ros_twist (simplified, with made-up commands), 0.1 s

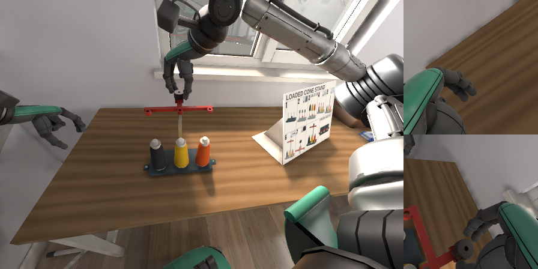R 505 -162 292, 1 -1 -100, 94 34 1, 36, tips 15 21 124, 23 72 126, 6 72 126, -9 41 59, -21 40 53. L 600 159 143, -11 -19 -98, -88 48 0, 58, tips 15 -10 125, 24 -83 126, 6 -83 126, -10 -40 66, -22 -40 59. Base. Head -28 34. Camera 164 -41 475, 61 -38 -69, -45 -89 9

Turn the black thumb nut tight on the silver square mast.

right_twist: {linear: {x: -0.002, y: 0.002, z: -0.004}, angular: {x: 0.01, y: -0.03, z: 2.09}}
right_gripper: {position: 0.036}
right_thumb: {thumb_x: 0.000, thumb_y: 0.000, thumb_z: 0.000}
right_index: {index_x: 0.000, index_y: 0.000, index_z: 0.000}
right_middle: {middle_x: 0.000, middle_y: 0.000, middle_z: 0.000}
right_ring: {ring_x: 0.000, ring_y: 0.000, ring_z: 0.000}
right_little: {little_x: 0.000, little_y: 0.000, little_z: 0.000}
left_twist: {linear: {x: 0.000, y: 0.000, z: 0.000}, angular: {x: 0.00, y: 0.00, z: 0.00}}
left_gripper: {position: 0.058}
left_thumb: {thumb_x: 0.000, thumb_y: 0.000, thumb_z: 0.000}
left_index: {index_x: 0.000, index_y: 0.000, index_z: 0.000}
left_middle: {middle_x: 0.000, middle_y: 0.000, middle_z: 0.000}
left_ring: {ring_x: 0.000, ring_y: 0.000, ring_z: 0.000}
left_little: {little_x: 0.000, little_y: 0.000, little_z: 0.000}
cmd_vel: {linear: {x: 0.000, y: 0.000}, angular: {z: 0.00}}
head: {pan: 0.00, tilt: 0.00}
